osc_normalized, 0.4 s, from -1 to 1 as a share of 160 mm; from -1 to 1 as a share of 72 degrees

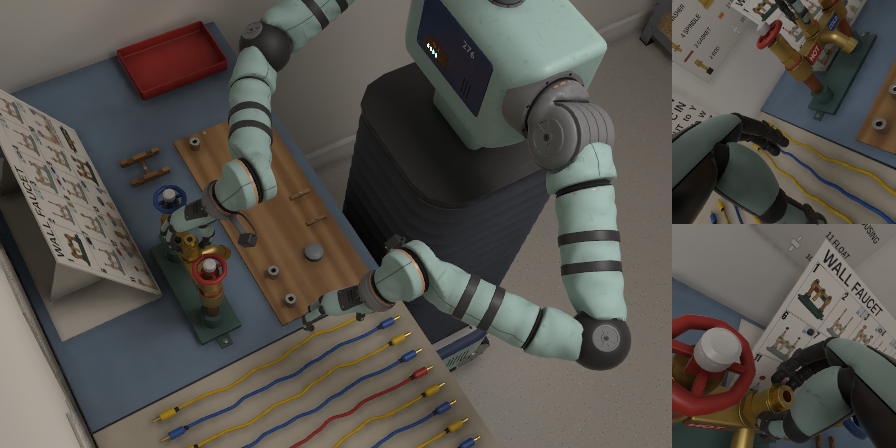R 564 10 167, 1 0 -100, 88 -47 0, 28, tips 13 19 104, 21 60 105, 4 61 105. L 411 239 153, 0 0 -100, -94 33 0, 71, tips 13 2 105, 20 -81 105, 5 -81 105. Base. Camera 813 695 1458, -32 -40 -86, -86 50 9

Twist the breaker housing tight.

[-0.002, 0.001, -0.003, 0.000, 0.002, 0.668, 0.31, 0.001, 0.008, 0.002, -0.006, -0.015, 0.000, 0.014, -0.017, 0.000, -0.001, -0.004, 0.001, 0.000, 0.000, 0.000, -0.76, 0.000, 0.000, 0.000, 0.000, 0.000, 0.000, 0.000, 0.000, 0.000, 0.000, 0.000, 0.000]
